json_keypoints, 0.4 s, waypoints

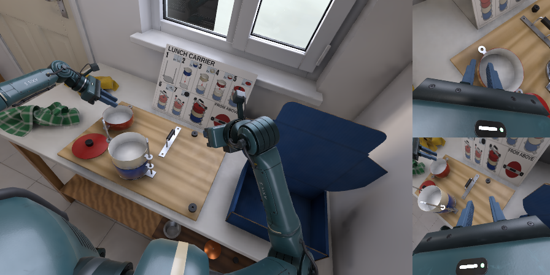R 465 -236 983, 61 37 -70, 52 -86 -1, 36. L 680 198 818, 31 -63 -71, -90 -44 0, 25. Base. Camera 74 -215 1387, 67 -1 -74, 15 -98 14
{"right": {"points": [391.9, -280.8, 1067.3, 450.1, -212.6, 982.9, 478.9, -260.1, 982.6]}, "left": {"points": [643.0, 274.1, 903.4, 660.1, 188.2, 818.4, 700.3, 207.9, 818.4]}, "base": [0.0, 0.0, 0.000]}

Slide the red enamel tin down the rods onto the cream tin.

{"right": {"points": [392.0, -280.8, 1067.2, 450.2, -212.5, 982.9, 479.0, -260.0, 982.6]}, "left": {"points": [650.3, 258.7, 866.8, 667.5, 172.9, 781.6, 707.7, 192.6, 781.7]}}
